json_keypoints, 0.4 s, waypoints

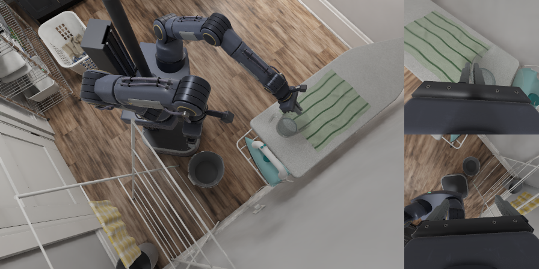R 290 -339 1344, 0 0 -100, 0 -100 0, 110. L 726 -95 1029, 73 -18 -65, -19 -98 6, 9. Camera 346 -543 2011, -5 26 -96, 99 15 -1
{"right": {"points": [289.8, -339.5, 1463.7, 289.6, -274.2, 1343.9, 289.6, -404.2, 1343.6]}, "left": {"points": [637.5, -73.1, 1107.8, 723.0, -109.1, 1030.4, 728.4, -81.1, 1028.6]}}

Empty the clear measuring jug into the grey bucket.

{"right": {"points": [291.3, -338.9, 1463.5, 291.2, -273.7, 1343.6, 291.2, -403.7, 1343.4]}, "left": {"points": [623.9, -76.7, 1088.2, 712.6, -101.4, 1010.7, 714.7, -81.6, 1009.3]}}
